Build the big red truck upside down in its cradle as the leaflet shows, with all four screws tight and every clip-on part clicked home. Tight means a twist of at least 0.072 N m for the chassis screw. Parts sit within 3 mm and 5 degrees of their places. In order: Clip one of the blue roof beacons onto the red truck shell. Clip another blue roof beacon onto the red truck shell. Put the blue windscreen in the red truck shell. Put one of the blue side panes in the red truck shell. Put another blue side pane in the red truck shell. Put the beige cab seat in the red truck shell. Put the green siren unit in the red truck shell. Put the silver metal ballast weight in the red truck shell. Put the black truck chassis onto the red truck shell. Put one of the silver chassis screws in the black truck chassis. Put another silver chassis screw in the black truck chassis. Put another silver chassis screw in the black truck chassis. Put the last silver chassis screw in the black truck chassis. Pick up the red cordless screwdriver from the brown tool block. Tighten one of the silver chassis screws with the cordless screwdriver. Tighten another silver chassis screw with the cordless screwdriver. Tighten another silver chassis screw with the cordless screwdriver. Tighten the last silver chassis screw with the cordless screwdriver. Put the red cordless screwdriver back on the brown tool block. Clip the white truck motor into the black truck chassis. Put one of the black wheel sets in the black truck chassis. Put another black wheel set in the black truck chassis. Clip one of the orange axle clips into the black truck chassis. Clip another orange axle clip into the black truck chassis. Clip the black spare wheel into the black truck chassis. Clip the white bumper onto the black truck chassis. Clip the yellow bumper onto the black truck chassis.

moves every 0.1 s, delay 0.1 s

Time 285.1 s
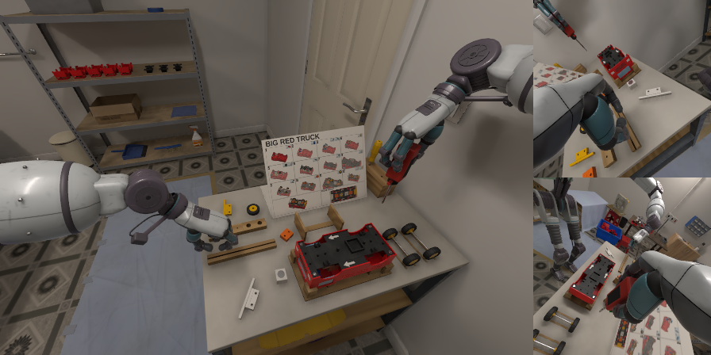C541 R592585369500600498402500481038t520526653i534581655m509589655e654520276 L464636331500600500401500490003t524459634i527424636m509446593e344548278

R511498518501535500500e513499478
R511498519502535500500e511499479
R511499518502535500500e509499481
R511499518501535500500e508496482
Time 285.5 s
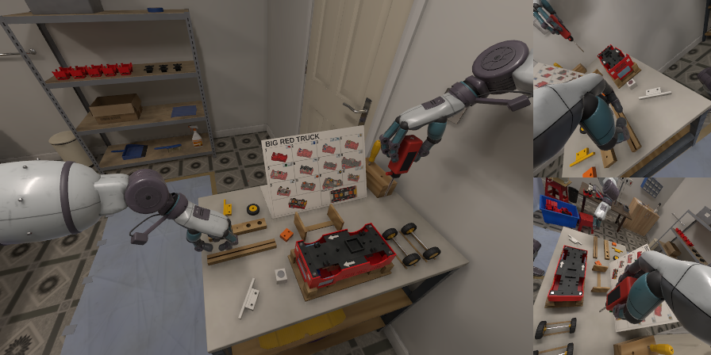C541 R596585377500600498405501531038t520526653i534581655m509589655e658519268 L464637331501600500401501490003t524459634i527424636m509446593e344548278

R512500518501535500500
R511499519502535500500e507502486
R510501518502535500500e506503488
R511501518502535500500e504504493
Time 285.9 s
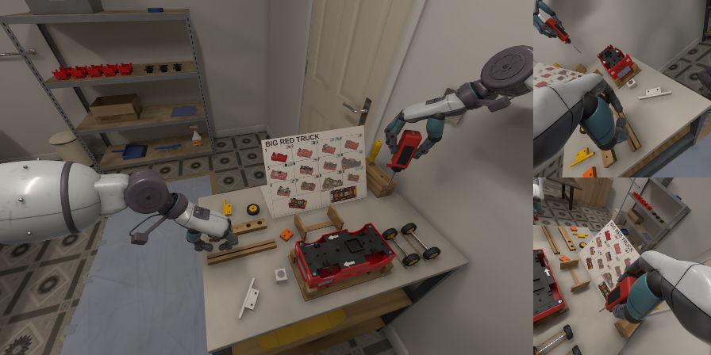C541 R601586384500600498432501574038t520526653i534581655m509589655e661519263 L464637331500600500401500490003t524459634i527424636m509446593e344548278

R510498519502535500500t504534490e501498497
R510501518501535500500e500503502
R509500519501535499500
R510503519501535499500
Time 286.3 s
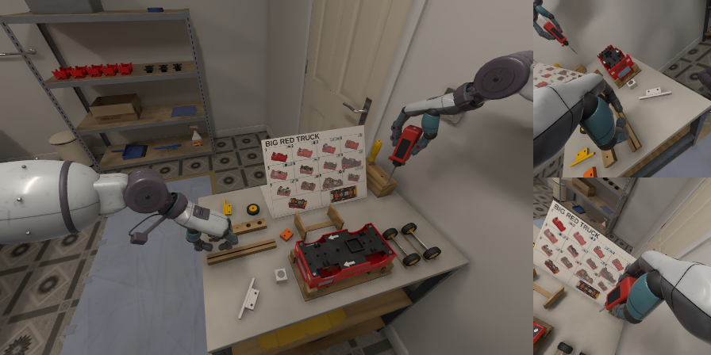C541 R606586392498600498477501597038t521526653i534581655m509589655e660519264 L464636331500600500401500490003t524459634i527424636m509446593e344548278

R510502519502535499500
R510501519501535499500e488487518
R510502518501535499500e486493524
R510502519501535498500e485499527
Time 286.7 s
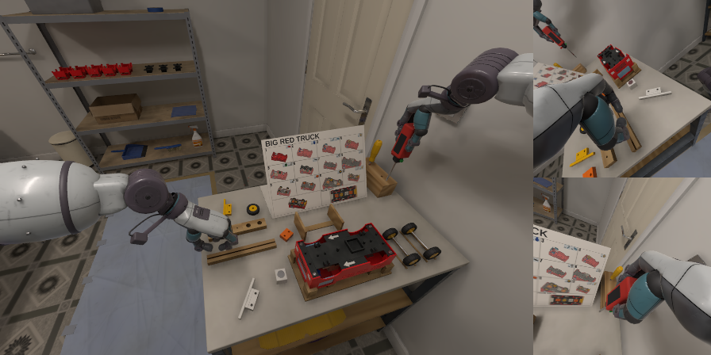C541 R610587400497600500527501596038t521526653i534581655m509589655e656515271 L464636331500600500401500490003t524459634i527424636m509446593e344548278

R510503519500535498500
R510503520500535499500
R510505519500535498500e473494536
R509504519500535498500e470494537
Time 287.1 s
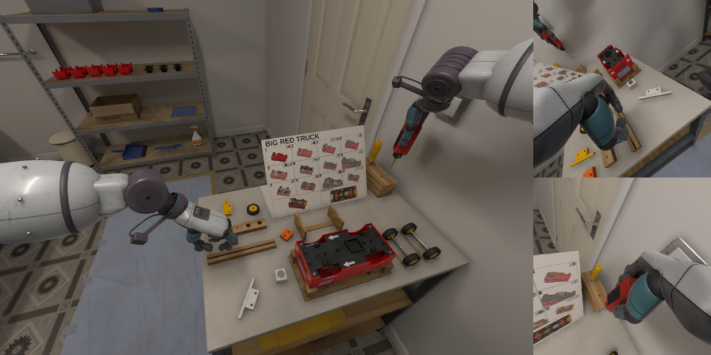C541 R615590408498600501571501571038t521526653i534581655m509589655e647515285 L464636331500600500401500490003t524459634i527424636m509446593e344548278

R509504519500535498500e467495538
R509505519500535498500e464500540
R510508518500535498500e463505539
R510508519500534499500e461509539
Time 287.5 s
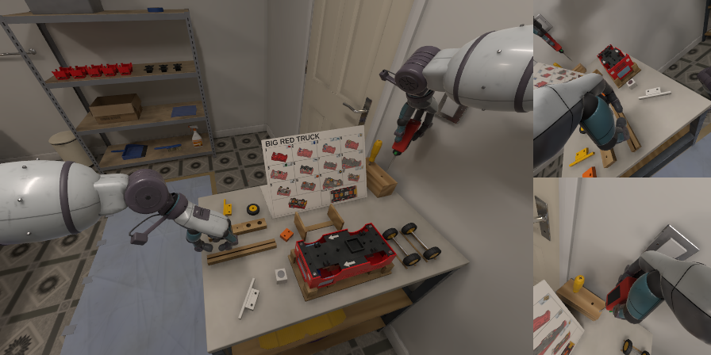C541 R620592415499600502596501527038t521526653i534581655m509589655e633515300 L464636331500600500401500490003t524459634i527424636m509446593e344548278

R510510518500533499500e459514539
R508513515500529498500e460516536
R505513510500520498500
R502512505500511499500
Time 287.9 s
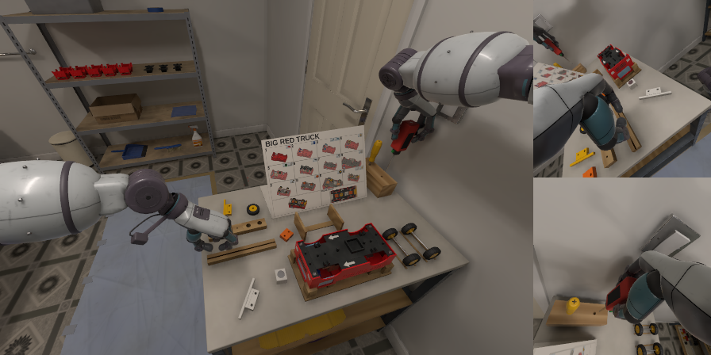C541 R623598422500600502599500488038t521526653i534581655m509589655e619521313 L464637331500600500401500490003t524459634i527424636m509446593e344548278

R501509501
R500506500500501499500
R500505500
R499503500
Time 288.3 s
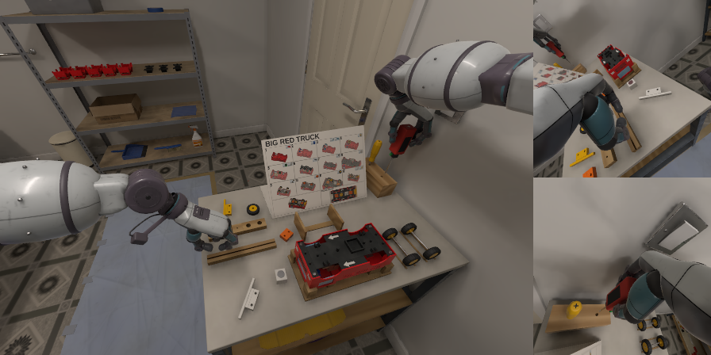C541 R623601422501600501599500483038t521526653i534581655m509589655e617524315 L464636331500600500401500490003t524459634i527424636m509446593e344548278

hold
hold
hold
hold
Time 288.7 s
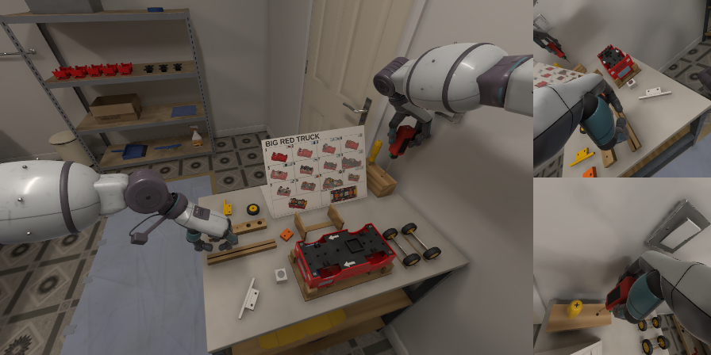C541 R623602422501600501599499484038t521526653i534581655m509589655e617524315 L464636331500600500401500490003t524459634i527424636m509446593e344548278

hold
R499500501
R498501502499499500500
R496502502498498499500
R496503502
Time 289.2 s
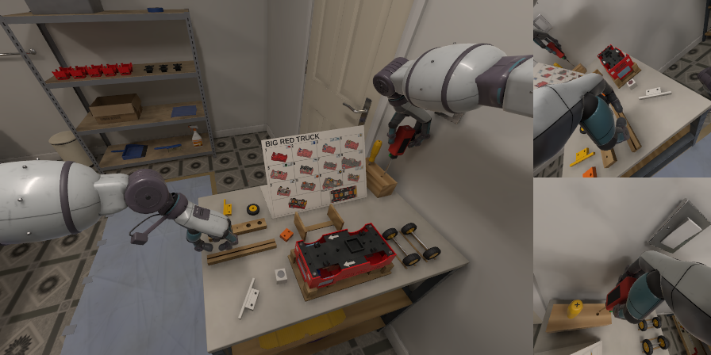C541 R623602423501600501599499484038t521526653i534581655m509589655e616525316 L464636331500600500401500490003t524459634i527424636m509446593e344548278

R497504502499499500500
R499505501
R499505500
R500505499
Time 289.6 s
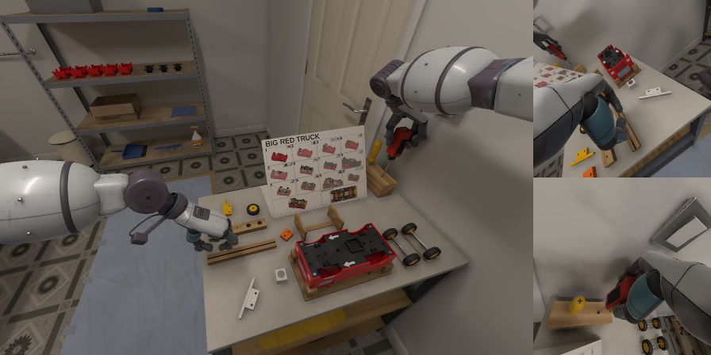C541 R622605423501600499599499486038t521526653i534581655m509589655e615526317 L464636331500600500401500490003t524459634i527424636m509446593e344548278

R500504500
R500504500
R500504500
R500504499
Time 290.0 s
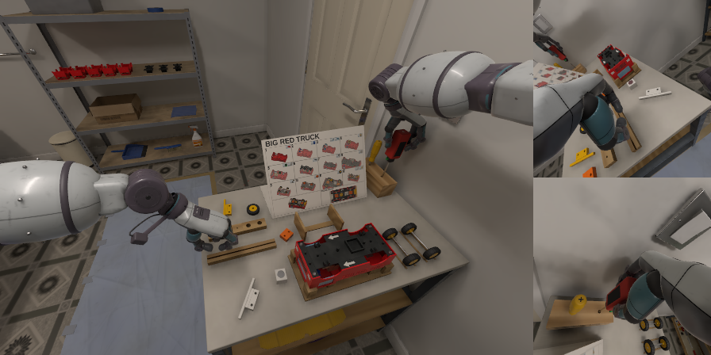C541 R622607423501600499599499486038t521526653i534581655m509589655e614528317 L464636331500600500401500490003t524459634i527424636m509446593e344548278

R500505499
R500505499
R500505500
R500504500
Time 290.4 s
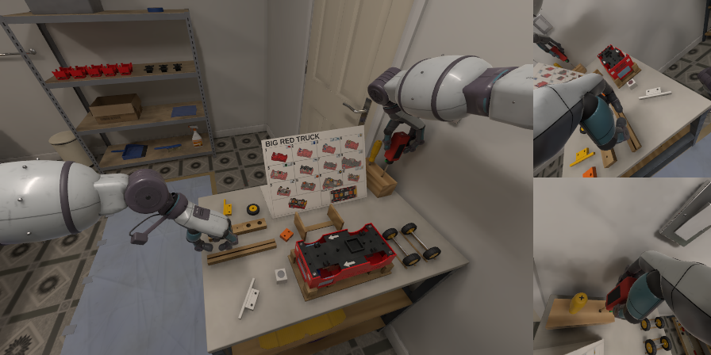C541 R622610423501600499599499486038t521526653i534581655m509589655e614529317 L464636331500600500401500490003t524459634i527424636m509446593e344548278

R500504500
R500504500
R500504500
R500505499
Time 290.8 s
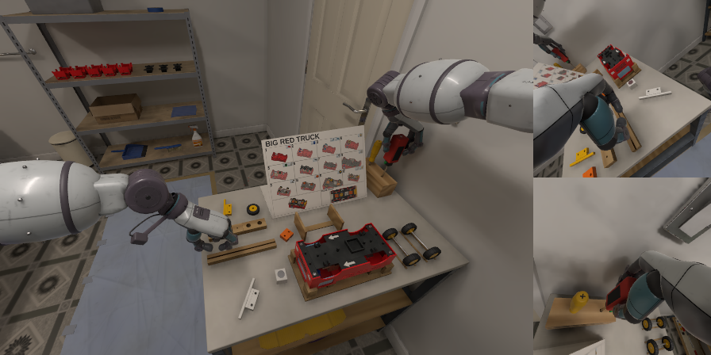C541 R622612423501600499599499486038t521526653i534581655m509589655e614530317 L464636331500600500401500490003t524459634i527424636m509446593e344548278

R500505499
R500505499
R500505500
R500505500
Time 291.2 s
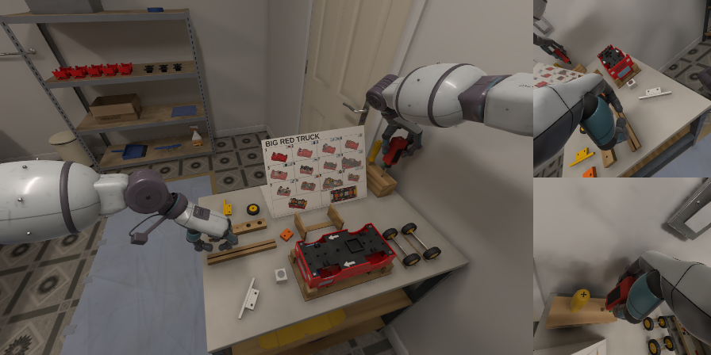C541 R622614423501600499599499486038t521526653i534581655m509589655e614532318 L464636331500600500401500490003t524459634i527424636m509446593e344548278

R500505500
R500504499
R500504499
R500504500
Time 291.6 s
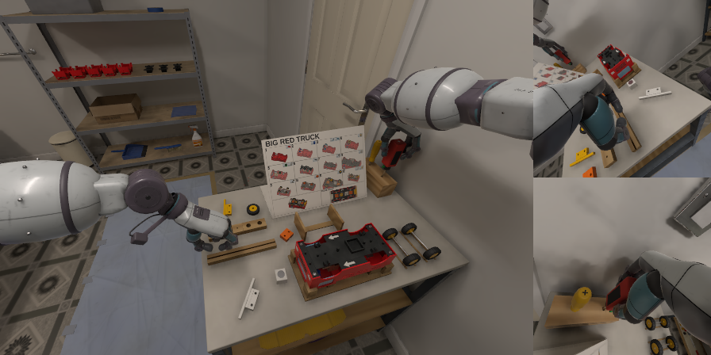C541 R622617423501600499599499486038t521526653i534581655m509589655e614533318 L464636331500600500401500490003t524459634i527424636m509446593e344548278

R500504500
R500505500
R500505499
R500505499
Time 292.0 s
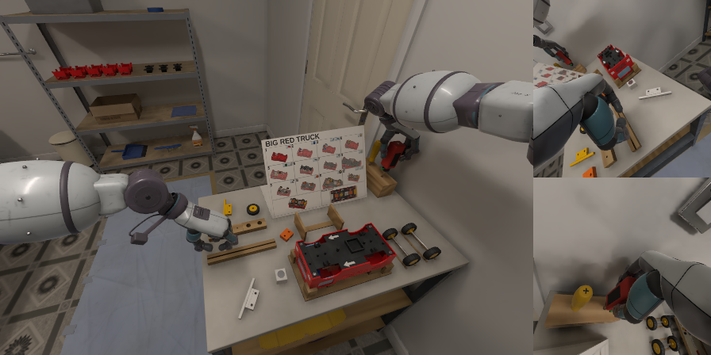C541 R622619423501600499599499486038t521526653i534581655m509589655e614535318 L464636331500600500401500490003t524459634i527424636m509446593e344548278

hold
R500500500
hold
hold
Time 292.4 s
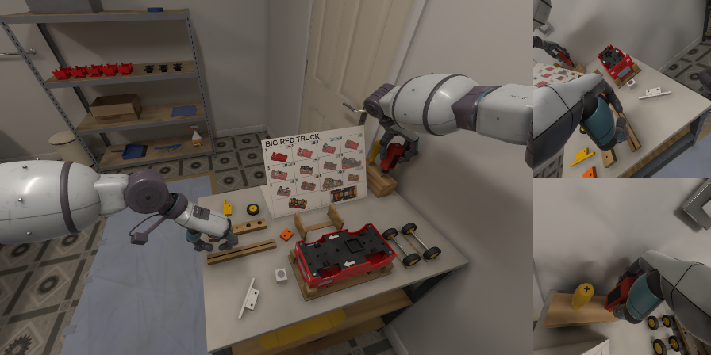C541 R622621423501600499599499486038t521526653i534581655m509589655e614535318 L464636331500600500401500490003t524459634i527424636m509446593e344548278

R500499499t502524494i498488496m500488496
Rt501507499i499496499m500497499
R500499500t500499500i500501500m500501500
hold
Ri500501500m500501500
Rt500500499i500501500
Rt500498500i500503500m500503500
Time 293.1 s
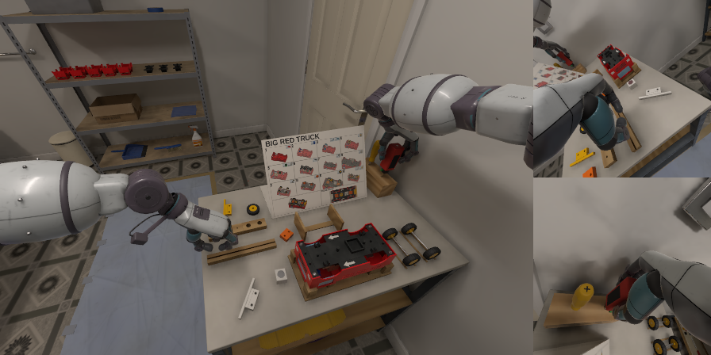C541 R622621423501600499599499486043t521524653i534584655m508591655e614535318 L464636331500600500401500490003t524459634i527424636m509446593e344548278

Rt500495500i500509500m500507500
Rt501493500i500513499m500509499
Rt501496500m500505499
Rt501500501i499505500m500501500
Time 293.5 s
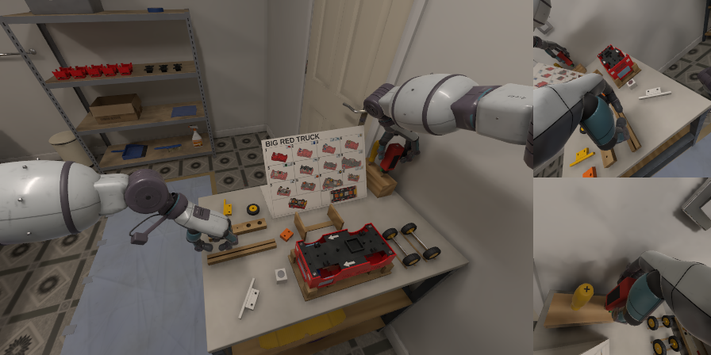C541 R622620423501600499599499486059t521518653i534595654m509599654e614535318 L464637331500600500401500490003t524459634i527424636m509446593e344548278

Rm500498500
Rt500502500m500497500
hold
hold
hold
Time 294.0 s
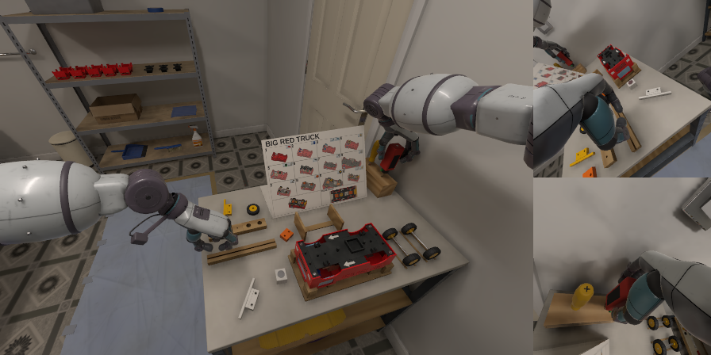C541 R622621423501600499599499486056t522520653i533596655m509596654e614535318 L464636331500600500401500490003t524459634i527424636m509446593e344548278

Lt500505505i499493507m499500506
Lt500517515i500476518m498495527
Lt502536520i504457519m498467552
Lt497546513i506457509m499438553
Lt498536504i505475501m502430533
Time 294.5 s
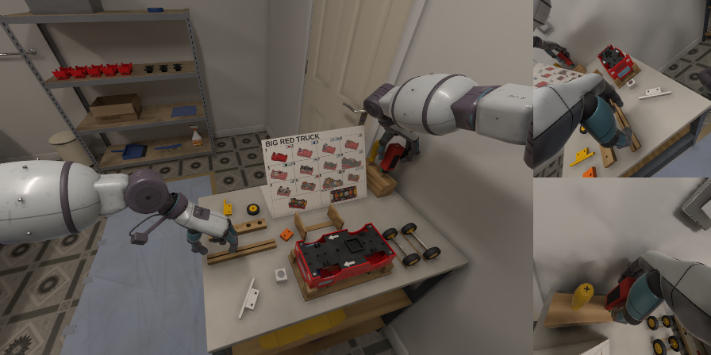C541 R622621423501600499599499486056t522520653i533596655m509596654e614535318 L464637331500600500401500490072t525493654i529383656m507418645e344548278

Lt497521498i505489498m502459509
Li503495499m502479500
hold
hold
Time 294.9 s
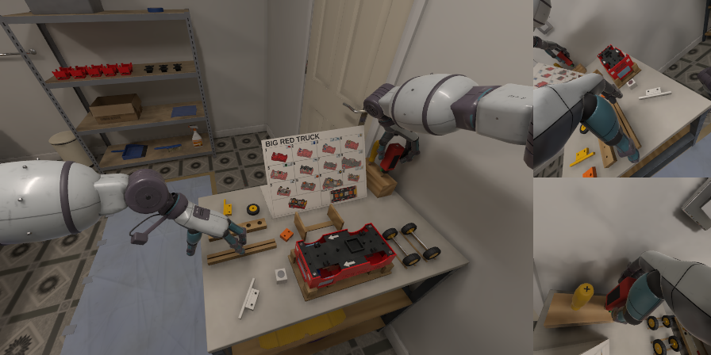C541 R622621423501600499599499486056t522520653i533596655m509596654e614535318 L464636331500600500401500490119t522513652i534371654m509372655e344548278

R500491500 L508500499500492500500t500498501i500502501m500504500
R500482500 L517500497500483500500t500495501i500506501m500508500
R500475500 L522500495500478500500t500491501i500509501m500511500e503508504
R501475499 L523501495501477499500t500489501i500510500m500511500
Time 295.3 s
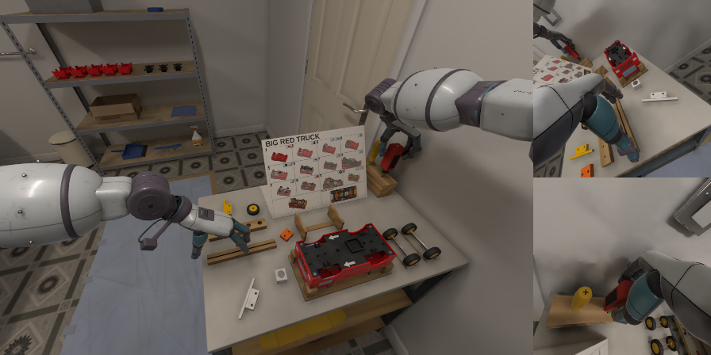C541 R622615423501600499599499486056t522520653i533596655m509596654e615532318 L470637330500600499405500470111t522510653i534377655m509378655e345550279

R500474500 L525501495501476499500t500489501i500510500m500511500
R500473500 L527501495501475499500t500492500i500510499m500511500
R500472500e501484498 L528502495501473499500i500510500m500511500
R499472493500495500500e512479490 L530503495502470499500t500499498i500510500m500511500
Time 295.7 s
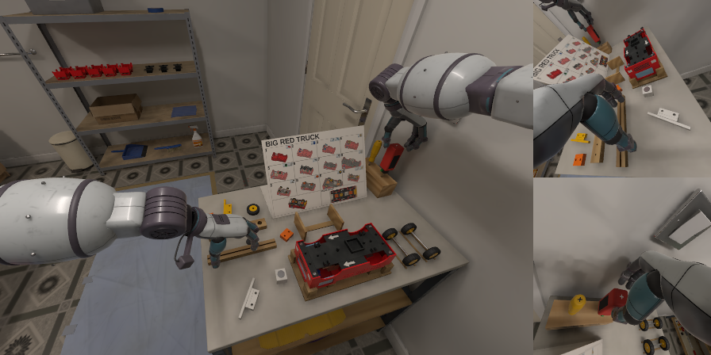C541 R622603423501600500599499486056t522520653i533596655m509596654e616527316 L480638328501600499421500438085t522497654i534390655m509392655e350558284

R497476481500486500500e531477475 L533503495502468499500t500496499i500510500m500511500
R497483468500477500500e548478459 L535503494502466500500t500492500i500511500m500511500
R496493458500471501500e555484450 L536504493502466500500t500490500i500510500m500505500
R495501452499468501500e556491444 L536506493502466500500t500489500i500505500m500504500
